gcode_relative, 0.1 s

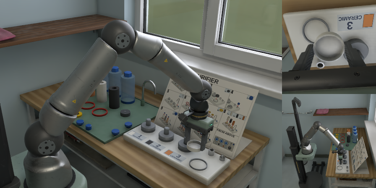R 523 -237 105, 0 0 -100, -2 100 0, 58. Base. Camera -339 -760 765, 66 62 -42, 69 -72 2

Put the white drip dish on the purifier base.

G91 G1 X-3.5 Y-10.7 Z-9.5 A0.0 B0.0 C0.0 S54.4
